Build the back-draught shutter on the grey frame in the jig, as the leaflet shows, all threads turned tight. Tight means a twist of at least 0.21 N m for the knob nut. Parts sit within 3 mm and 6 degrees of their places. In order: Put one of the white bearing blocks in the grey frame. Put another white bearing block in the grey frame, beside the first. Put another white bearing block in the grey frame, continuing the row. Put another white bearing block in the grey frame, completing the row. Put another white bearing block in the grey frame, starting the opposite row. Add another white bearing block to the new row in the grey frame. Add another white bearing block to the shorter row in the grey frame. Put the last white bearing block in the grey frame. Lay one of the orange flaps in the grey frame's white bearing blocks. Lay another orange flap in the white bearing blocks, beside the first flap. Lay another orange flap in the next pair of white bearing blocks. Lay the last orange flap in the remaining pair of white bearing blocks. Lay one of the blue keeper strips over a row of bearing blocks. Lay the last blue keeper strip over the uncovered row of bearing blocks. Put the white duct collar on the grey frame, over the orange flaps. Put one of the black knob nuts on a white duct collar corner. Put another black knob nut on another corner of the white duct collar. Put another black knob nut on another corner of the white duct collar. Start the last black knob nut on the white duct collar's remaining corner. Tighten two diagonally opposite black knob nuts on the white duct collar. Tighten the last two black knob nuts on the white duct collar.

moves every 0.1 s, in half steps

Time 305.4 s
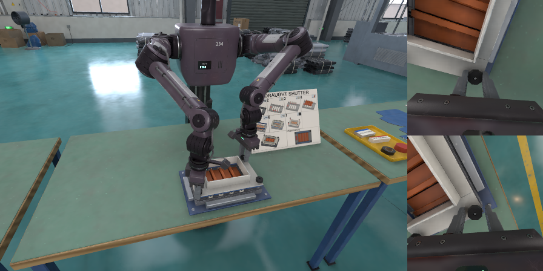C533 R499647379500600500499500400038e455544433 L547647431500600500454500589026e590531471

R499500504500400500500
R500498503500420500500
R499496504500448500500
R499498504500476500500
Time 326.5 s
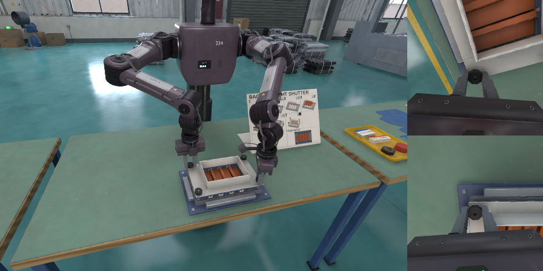C533 R489646415500600500596500528026e423554438 L557647396500600500518500598026e573544464

R502498501501538498500 L500498506500538500500
hold
L502498504500502500500
hold
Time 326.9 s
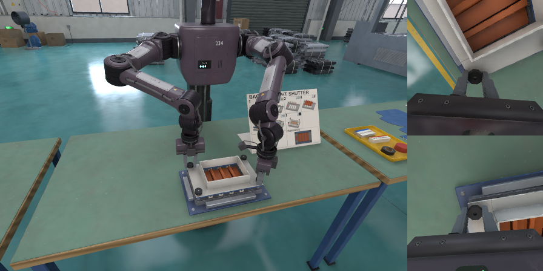C533 R489646415500600500598500518026e423554438 L557647396500600500529500596026e572543464

hold
R502498501498500499512 L502498504500498500512
hold
R502498501501500498500
hold
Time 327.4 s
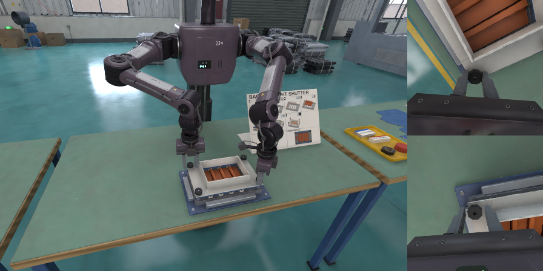C533 R489646415500600500598500517038e423554438 L557647396500600500528500596028e572543464

hold
hold
R502498504500496500500 L500498506500496500500
R502500504500472500500 L502498504500472500500
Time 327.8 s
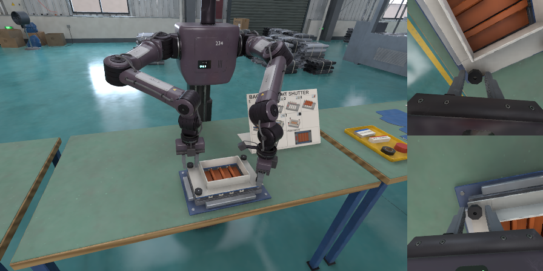C533 R489646415500600501598499519038e423554438 L557646396500600500527500596038e572543464

R500498503500444500500 L502498504500444500500
R500498503497418500500 L502500504500420500500
R500498503497400500500e511478494 L502500504498402499500
R500498503500394500500 L500498506498392499500
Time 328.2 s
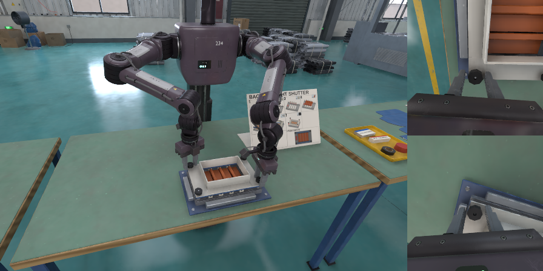C533 R489647415500600500572500570038e424551438 L557647396500600500470500596038e573547464

R502498501500392500500 L500498506499390502500
R502500501500390500500 L502500507499392502500
R500498503500390500500e512480495 L503498505500392500500
R500496503500392500500 L500498506500392500500
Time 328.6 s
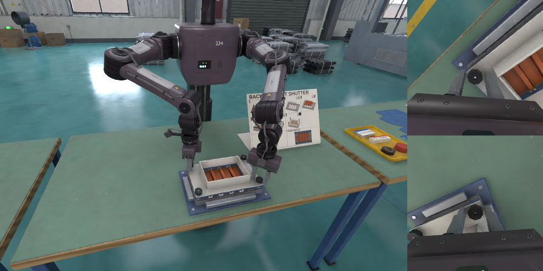C533 R489647415501600501496499600038e425547437 L557646396500600500409500542038e574552465

R500498503499392502500 L499498507500392500500
R502500504498392499500e514478496 L500498506500392500500
R503498503498392499500 L502498504500392500500e484508500
R502496501500390500500 L500498506500392500500
